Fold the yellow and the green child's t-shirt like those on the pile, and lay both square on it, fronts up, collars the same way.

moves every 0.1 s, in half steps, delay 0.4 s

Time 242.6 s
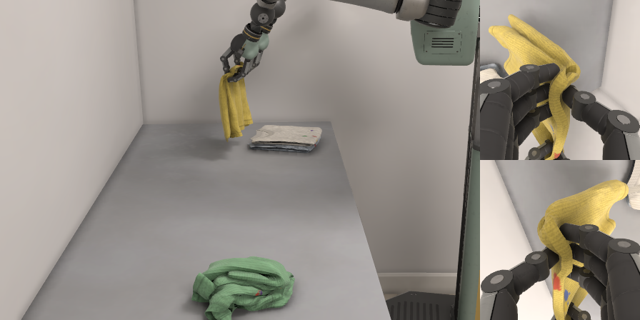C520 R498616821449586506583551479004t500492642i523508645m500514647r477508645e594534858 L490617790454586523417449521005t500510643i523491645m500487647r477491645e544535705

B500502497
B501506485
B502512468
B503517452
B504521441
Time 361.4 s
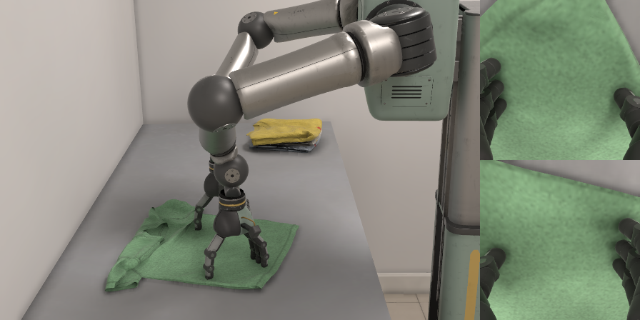C520 R486685649500600500600500499113t500434644i523565647m500565647r477565647e512569703 L494686592500600500413500451114t500566645i523434647m500435647r477435647e491573530

R528502483500518500500 L488500481499518502500m500501500
R526502482500518500500 L489502483500518500500i500502500
R526500482500518500500 L489502485500518500500m500501500
R526502482501518498500t500503501 L489502485500518500500
R526502482501518498500 L488502487500518500500t500499500
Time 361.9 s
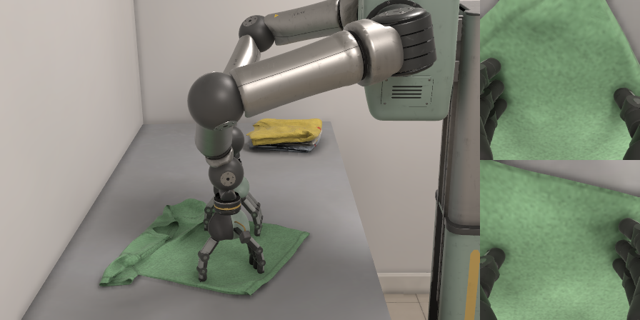C520 R493685645500600500599500484114t500433645i523565647m500565647r477565647e513571703 L491686587500600500406500465114t500567645i523435647m500435647r477435647e492570527

R526502482500518500500 L486502486500518500500
R524502481500518500500i500499500 L486502486500518500500t500499499
R524500481501518498500 L487500489500518500500
R524502481501518498500 L488500491500518500500
R522502481500516500500 L486502491500518500500r500501500
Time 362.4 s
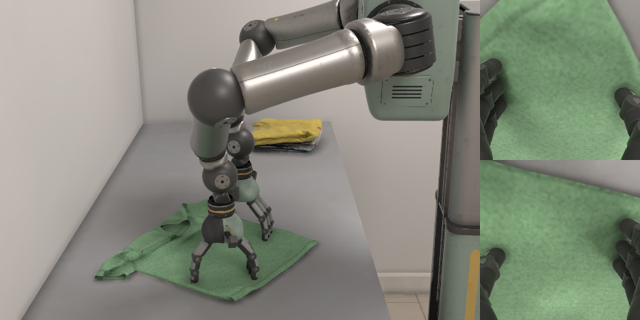C520 R499685640500600500594500467114t500433645i523565647m500565647r477565647e513574701 L488686583500600500402500481114t500567646i523436647m500435646r477435647e492568525

R522500481500516500500i500501500 L486500493500518500500
R522502481500518500500 L488500493499518502500i500500501
R520502480500518500500 L488502493499518502500t500501500
R520500480499518497500 L485500494500518500500
R520502480499518497500t500502500 L484500496500518500500m500501501
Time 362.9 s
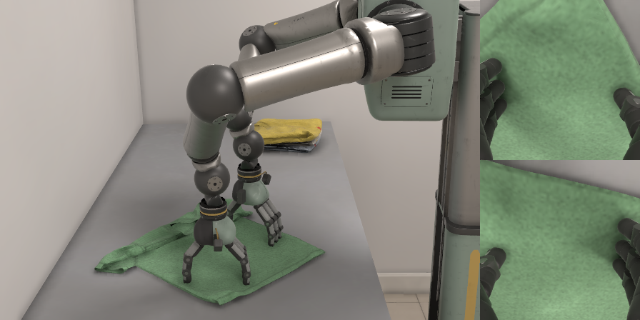C520 R504685635500600500588500453114t500433645i523564647m500565647r477565647e513577698 L484686581500600500400500498113t500566645i523435646m500435646r477435646e492567524

R520502480500518500500 L486502497501518503500i500502500
R520500480500518500500 L487500500501518503500
R518500479500518500500 L485500499499518502500
R517502478500518500500 L485502499500518500500i500502500
R517502478500518500500 L487500501500518500500
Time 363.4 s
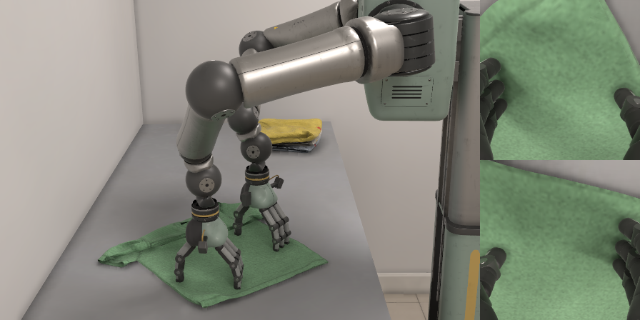C520 R509685629500600500579500438114t500433645i523565647m500565647r477565647e512581695 L480686579501600500401501515114t500567645i523434647m500435647r477435646e491565524

R514500480500518500500 L487500501499518502500
R514502480501518498500 L486502503501516503500
R514502480501518498500 L486500503501518503500t500500501
R515500478500518500500 L488500504499518502500m500502500
R514502480500518500500 L489502507500518500500r500500501
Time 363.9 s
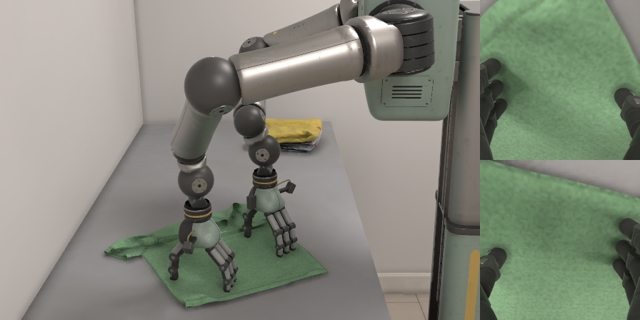C520 R513685624500600500567500426113t500434645i523565647m500565647r477565647e512584690 L476686579501600500405501531114t500567645i523436646m500435647r477435646e490564527

R514502480500518500500 L488500508500518500500
R511500481500518500500 L489500507499518502500
R511500481500518500500t500501501 L488502508501518503500t500499500i500501501
R510502480500516500500 L488500508502518501500r500501500
R510502480500516500500 L490500509500516500500
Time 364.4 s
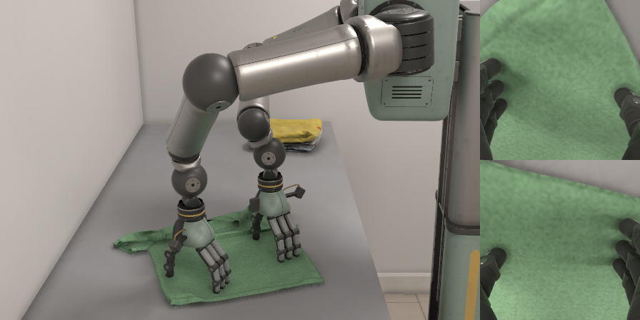C520 R516685618500600500554500416113t500434645i523565647m500565647r477565647e512587685 L472686580501600500412501547114t500567645i523435646m500435647r477435647e489563529

R510500480500518500500t500501500m500501500 L489500511499516502500r500502500
R509502482500516500500r500500499 L491500512499516502500
R508502484500514500500 L491500512500516500500t500501499
R507500486500514500500 L494500511502514501500r500501500
R505500487500514500500 L496500511502512501500
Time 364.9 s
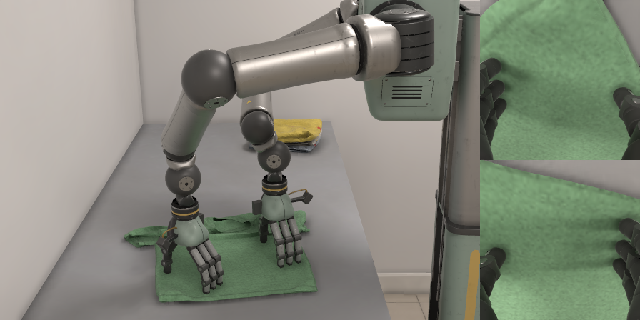C520 R518685612500600500539500408114t500433645i523565647m500565647r477565647e512590680 L469686582500600500420500560113t500566645i523435647m500435647r477435647e489562533

R504502489500512500500 L497500509500510500500i500502500
R505502491500510500500r500500501 L497502509500510500500
R505500493499508502500i500499500m500499500 L497500507501508503500
R503500493499506502500 L498500506501506503500
R502502494500504500500 L500500504500506500500
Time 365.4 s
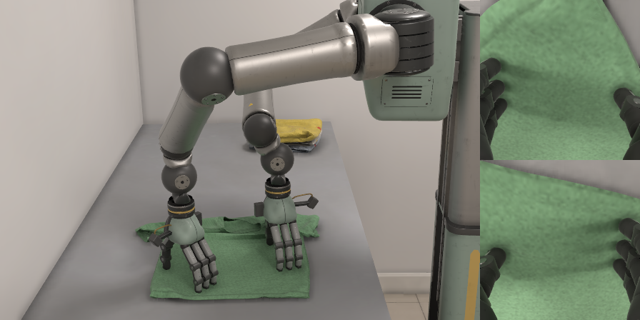C520 R520685608501600500527500404114t500434645i523565647m500565647r477565646e512591677 L466686585500600500429500570113t500566645i523435647m500436647r477435647e488561537

L501500503
hold
Ri500501500
Rt500502501
Lm500501500
